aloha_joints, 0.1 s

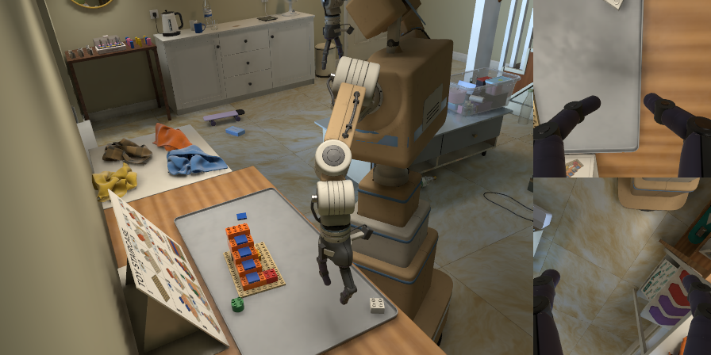R joints 151 21 -117 98 -83 53 67, 348 -213 352, 0 0 -100, 0 100 0, 126, tips 0 -74 146, 0 74 147. L joints 37 134 -118 78 -19 47 28, -146 718 140, 0 0 -100, -88 47 0, 45, tips 0 31 146, 0 -31 146. Torso joints 434. Base. Camera -459 1321 814, 54 -68 -50, -81 -58 -8
[0.638, 2.340, -2.052, 1.354, -0.334, 0.818, 0.492, 0.36, 0.000, 0.031, 0.146, 0.000, -0.031, 0.146, 2.637, 0.363, -2.034, 1.704, -1.457, 0.924, 1.163, 1.00, 0.000, -0.074, 0.146, 0.000, 0.074, 0.147, 0.434, 0.000, 0.000, 0.000]

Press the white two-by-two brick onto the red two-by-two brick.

[0.643, 2.351, -2.069, 1.387, -0.318, 0.793, 0.460, 0.38, 0.000, 0.033, 0.146, 0.000, -0.033, 0.146, 2.636, 0.364, -2.034, 1.704, -1.457, 0.923, 1.163, 1.00, 0.000, -0.074, 0.146, 0.000, 0.074, 0.147, 0.434, 0.000, 0.000, 0.000]
